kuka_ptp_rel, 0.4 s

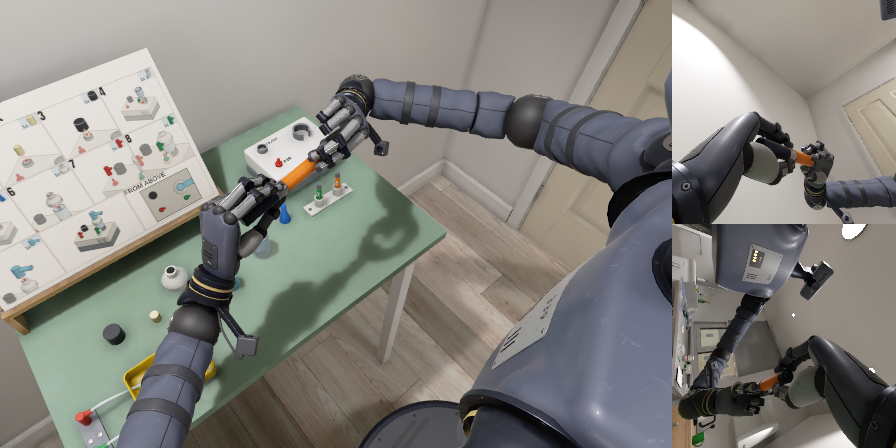R joints 53 34 -57 77 -12 85 39, 482 -43 313, -2 100 -9, -74 5 67, 12, tips 16 31 124, 24 58 125, 7 58 125, -10 43 56, -22 42 51. L joints 50 44 -78 94 38 61 46, 483 39 304, 5 -100 9, -22 -9 -97, 11, tips 15 -32 124, 24 -59 125, 6 -58 125, -10 -43 56, -22 -42 51. Torso joints 731. Base. Camera 136 288 786, 41 -45 -80, -73 -68 1

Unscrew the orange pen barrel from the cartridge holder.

R: PTP_REL {A1 7.10, A2 -0.85, A3 2.57, A4 1.99, A5 -22.14, A6 8.63, A7 -27.90}
R: GRIP(0.0)
R: SET_thumb({thumb_x -0.9, thumb_y -3.3, thumb_z 1.5})
R: SET_index({index_x 0.2, index_y 1.9, index_z 1.0})
R: SET_middle({middle_x -0.1, middle_y 1.4, middle_z 1.0})
L: PTP_REL {A1 -2.59, A2 7.90, A3 1.53, A4 16.31, A5 24.38, A6 -24.69, A7 10.51}
L: GRIP(0.1)
SET_torso({t1 0.9})
